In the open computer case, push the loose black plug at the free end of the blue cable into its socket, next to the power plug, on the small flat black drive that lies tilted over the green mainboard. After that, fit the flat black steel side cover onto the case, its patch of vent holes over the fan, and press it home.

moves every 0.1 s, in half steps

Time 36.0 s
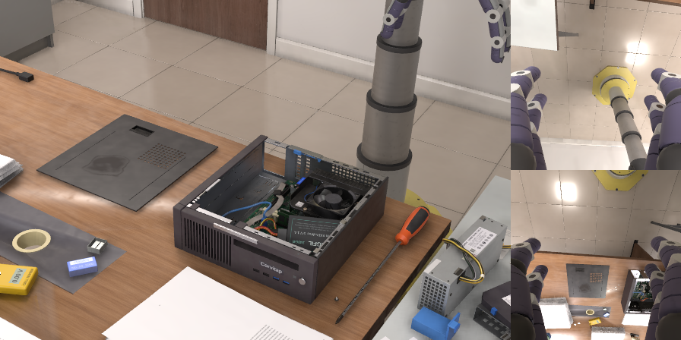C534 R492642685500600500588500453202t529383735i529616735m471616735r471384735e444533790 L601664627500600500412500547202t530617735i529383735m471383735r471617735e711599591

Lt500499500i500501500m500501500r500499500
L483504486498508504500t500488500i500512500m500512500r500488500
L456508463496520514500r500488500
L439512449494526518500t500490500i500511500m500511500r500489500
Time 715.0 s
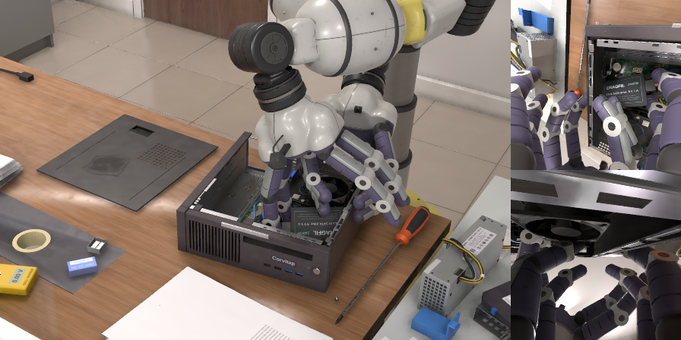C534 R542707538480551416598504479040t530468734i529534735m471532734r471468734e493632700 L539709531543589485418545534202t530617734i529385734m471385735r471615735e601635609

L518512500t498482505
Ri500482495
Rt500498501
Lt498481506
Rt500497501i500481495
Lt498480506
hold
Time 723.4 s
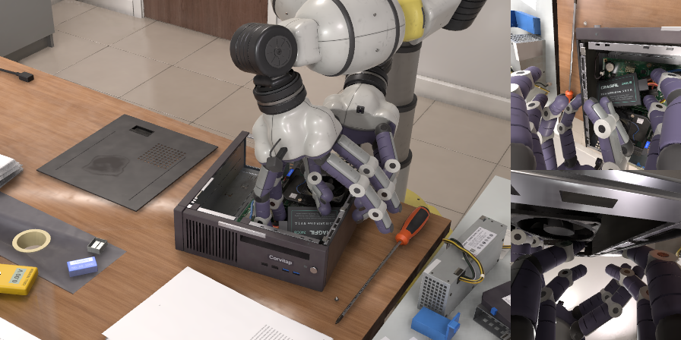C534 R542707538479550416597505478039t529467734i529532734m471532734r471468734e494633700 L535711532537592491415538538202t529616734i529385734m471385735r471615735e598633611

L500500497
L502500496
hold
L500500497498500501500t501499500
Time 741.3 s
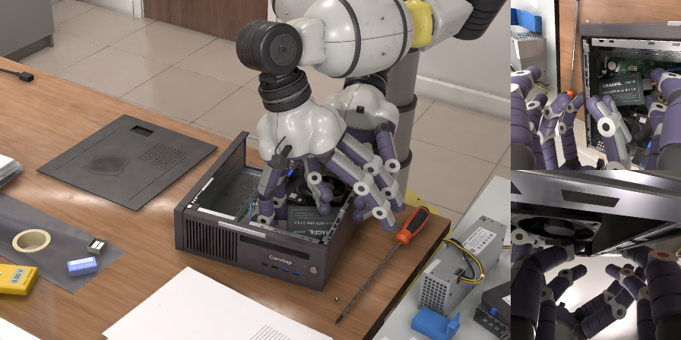C534 R542707538479550416597505478038t529468735i529532734m471532734r471468734e493633700 L537711532536593490415537537202t529616734i529385734m471385735r471615734e604636607

L502500499
L502498499
Rt500500499 L500496497
L499496498
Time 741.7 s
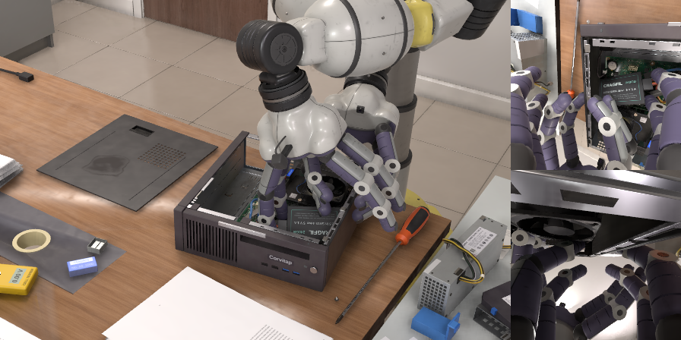C534 R542707538479550416597505478038t529468735i529532734m471532734r471468734e493633700 L537710532536593490415537537202t530617734i529385734m471385735r471615734e604636607

L497496500t500500499
L497496503
hold
L497498500t500499501
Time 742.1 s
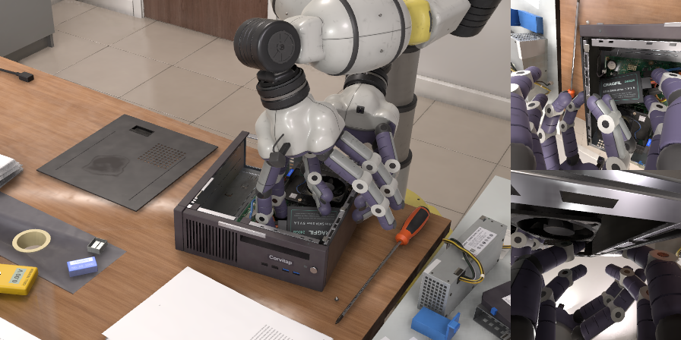C534 R542707538479550416597505478038t529468734i529532734m471532734r471468734e493633700 L536710532537592490415538537202t530616734i529385734m471385735r471615734e602635608

L497500500
L496498501
L496500501
L496500501
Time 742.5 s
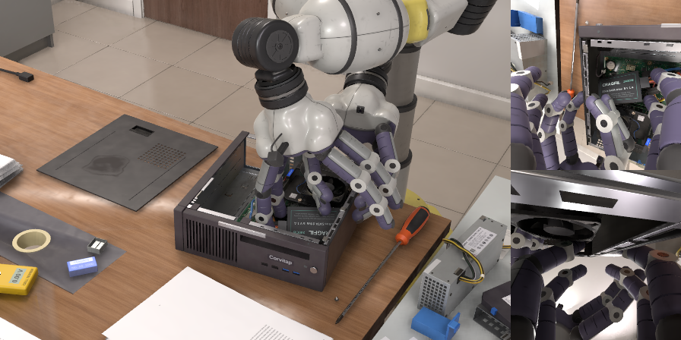C534 R542707538479550416597505478038t529468734i529532734m471532734r471468734e493633700 L535709532537592490415538537202t530615735i529385734m471385735r471615734e601634609

L494500502
hold
hold
hold
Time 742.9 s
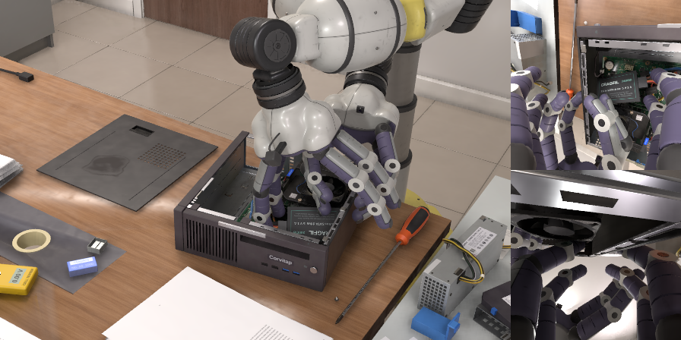C534 R542707538479550416597505478038t529468734i529532734m471532734r471468734e493633700 L534709532537592490415538537202t530615735i529385734m471385735r471615734e600634609

hold
hold
L498502501
L498502501500502500500
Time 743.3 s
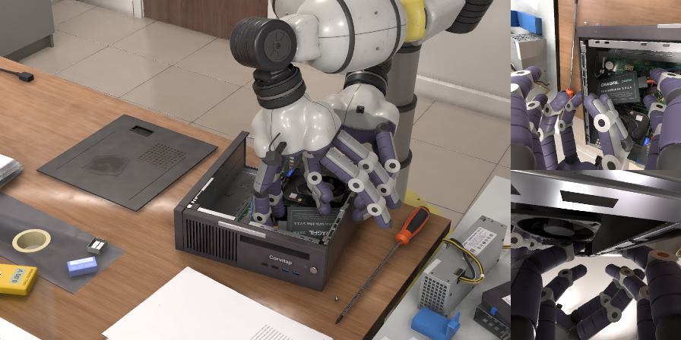C534 R542707538479550416597505478038t529468734i529532734m471532734r471468734e493633700 L534709532537592490415538537202t530615735i529385734m471385735r471615734e600634609

hold
L501502502500502500500
L501504502
hold
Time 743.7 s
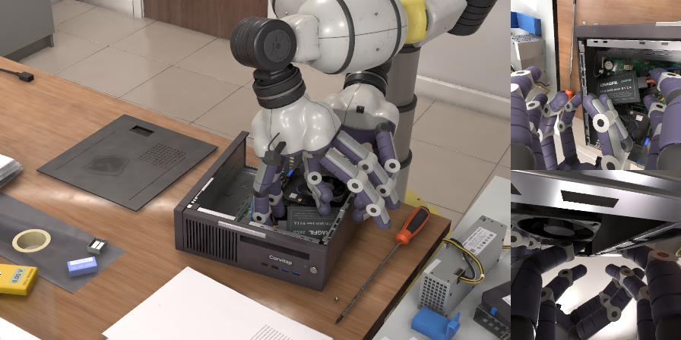C534 R542707538479550416597505478038t529468734i529532734m471532734r471468734e493633700 L534710533536592489416538538202t530615735i529385734m471385735r471615734e601635609

L500504500
L500504500
L501504502
L501504502
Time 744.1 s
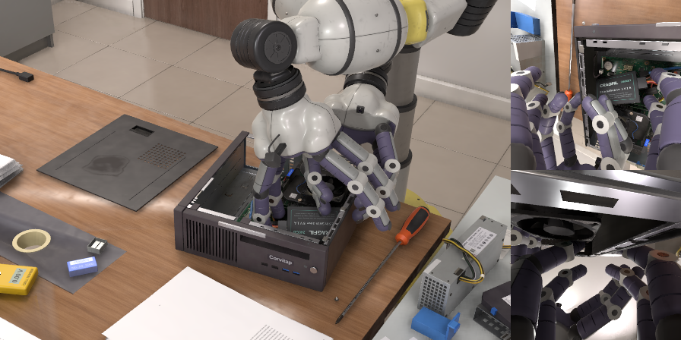C534 R542707538479550416597505478038t529468734i529532734m471532734r471468734e493633700 L534710533536593489416537538202t530615735i529385734m471385735r471615734e601635609

L500506500
hold
L502504499
Lt499500499
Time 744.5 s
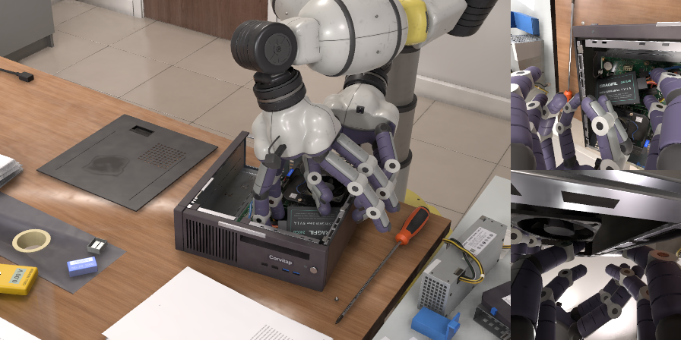C534 R542707538479550416597505478038t529468734i529532734m471532734r471468734e493633700 L534711533536593489416537538202t530615735i529385734m471385735r471615734e601635609

L503502500
L502500499
L503500497
Lt500499501
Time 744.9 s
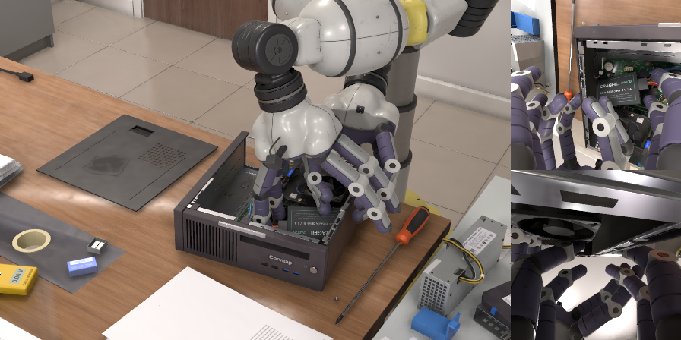C534 R542707538479550416597505478038t529468734i529532734m471532734r471468734e493633700 L535711532536593489416537538202t529616734i529385734m471385735r471615734e601635609

hold
hold
hold
hold
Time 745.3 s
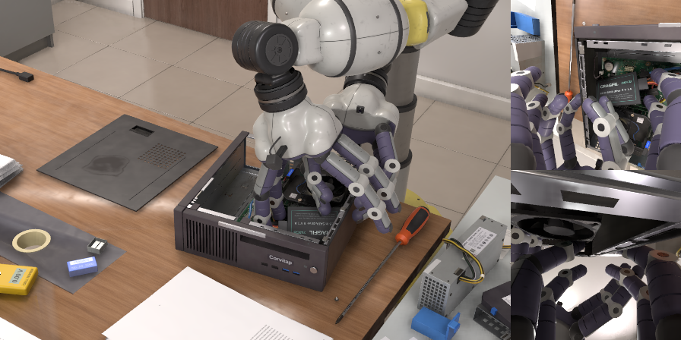C534 R542707538479550416597505478038t529468734i529532734m471532734r471468734e493633700 L535711532536593489416537538202t529616734i529385734m471385735r471615734e601635609

L503500500
hold
L504502499t500498501
hold
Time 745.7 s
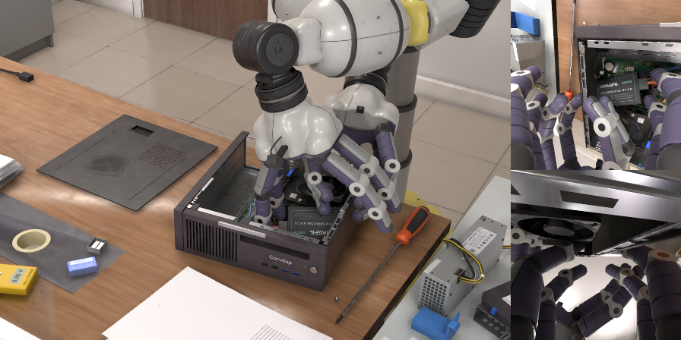C534 R542707538479550416597505478038t529468734i529532734m471532734r471468734e493633700 L535711532536593489416537538202t529616734i529385734m471385735r471615734e602636608

L504500499
hold
L504500502t500497501
L504500502
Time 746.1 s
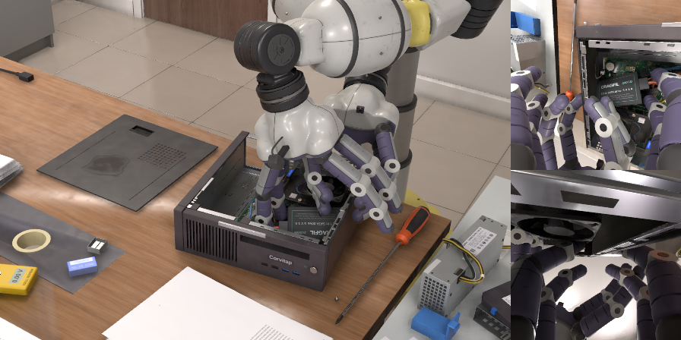C534 R542707538479550416597505478038t529468734i529532734m471532734r471468734e493633700 L536711532536593489415537538202t530617734i529385734m471385735r471615734e603636607

hold
L504500499t499496501
hold
L506500501t499495502
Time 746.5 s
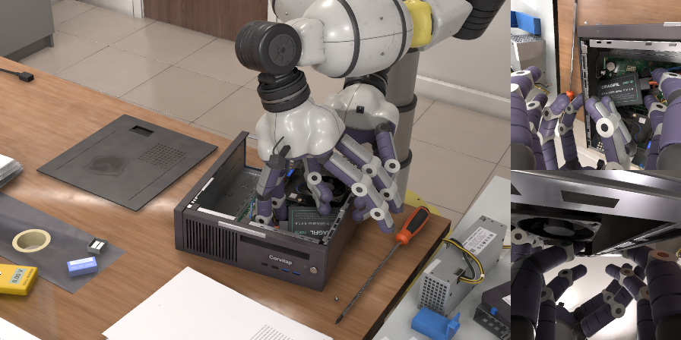C534 R542707538479550416597505478038t529468734i529532734m471532734r471468734e493633700 L536711532536593489415537538202t530617734i529385734m471385735r471615734e604636607

L506500501
Lt499494502
L504502499500500497500t499493502
hold
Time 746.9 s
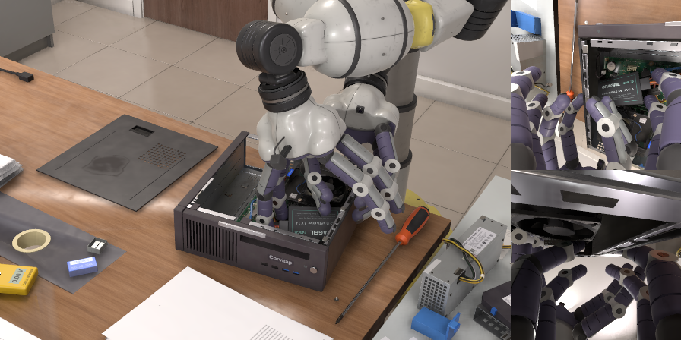C534 R542707538479550416597505478038t529468734i529532734m471532734r471468734e493633700 L536711532536593489415537538202t530617734i529385734m471385735r471615734e604636607

Lt499493503
L504500502t499493503
Lt499492503
hold
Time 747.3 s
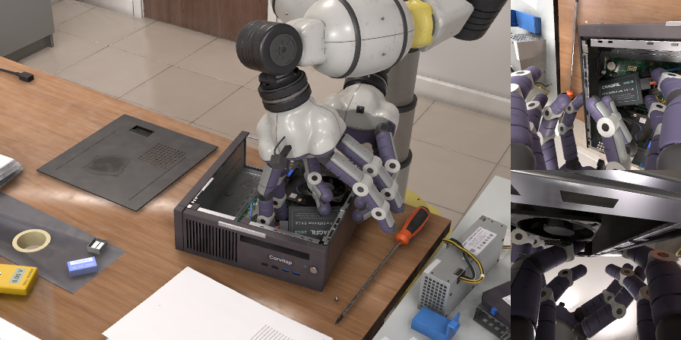C534 R542707538479550416597505478038t529468734i529532734m471532734r471468734e493633700 L536711532536593489415537538202t529617734i529385734m471385735r471615734e604636607

hold
Lt499492502
hold
L507500499t499492502
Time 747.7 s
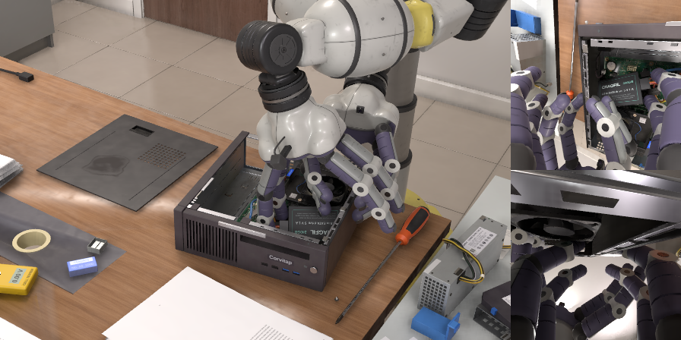C534 R542707538479550416597505478038t529468734i529532734m471532734r471468734e493633700 L536711532536593489415537538202t529616734i529385734m471385735r471615734e604636607

Lt499492502
hold
L507502499
Lt499491503
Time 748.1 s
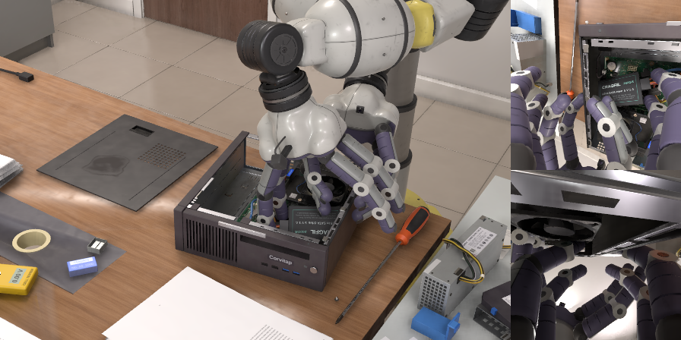C534 R542707538479550416597505478038t529468734i529532734m471532734r471468734e493633700 L537711532536593489415537538202t529616734i529385734m471385735r471615734e605637606

hold
L507500499
hold
L509502498
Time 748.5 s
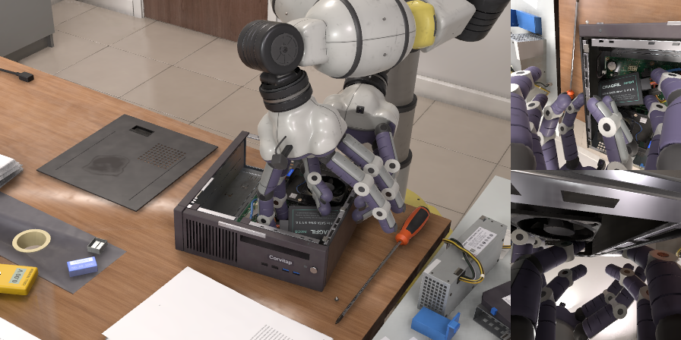C534 R542707538479550416597505478038t529468734i529532734m471532734r471468734e493633700 L537711532536593489415537538202t529616734i529385734m471385735r471615734e605637606

hold
hold
Lt499490504
L507500499
